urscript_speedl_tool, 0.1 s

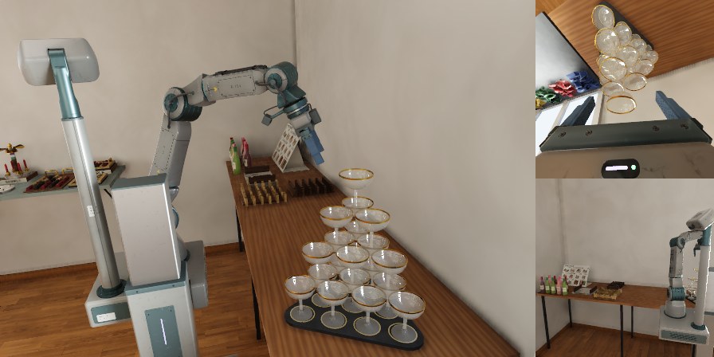R 124 244 926, 41 91 -6, 15 0 99, 110. Base. Camera 729, -2 31 95, 100 6 0

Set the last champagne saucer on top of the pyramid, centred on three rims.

speedl(in_tool([0.144, 0.020, -0.081, 0.00, 0.00, 0.00]), a=5)
rq_move(0)
set_base([0.000, 0.000, 0.00])
